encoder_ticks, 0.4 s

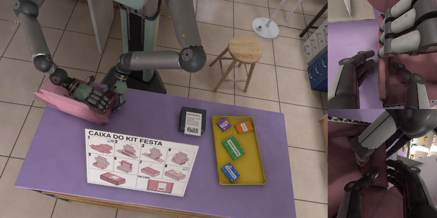R joints 52 22 -73 80 -41 11 39, 528 136 895, -2 87 -50, -2 50 87, 19, tips 0 -19 145, 23 18 147, 0 17 147, -23 17 147. L joints 81 41 -124 124 -31 -65 -121, 492 147 858, 66 -5 -75, 1 -100 7, 37, tips 0 28 145, 23 -26 147, 0 -26 147, -23 -26 147. Torso joints 787. Base. Camera 906 506 1899, -44 -10 -89, -41 91 10
2640,2297,1215,2954,1577,2173,2491,19,0,-19,145,23,18,147,0,17,147,-23,17,147,2970,2509,634,3455,1690,1309,669,37,0,28,145,23,-26,147,0,-26,147,-23,-26,147,787,0,0,2048

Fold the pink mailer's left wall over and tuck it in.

2638,2296,1213,2952,1577,2170,2490,4,0,-19,145,23,12,145,0,13,146,-23,15,147,2968,2512,642,3460,1676,1307,677,36,0,28,145,23,-27,146,0,-26,147,-23,-26,147,787,0,0,2048
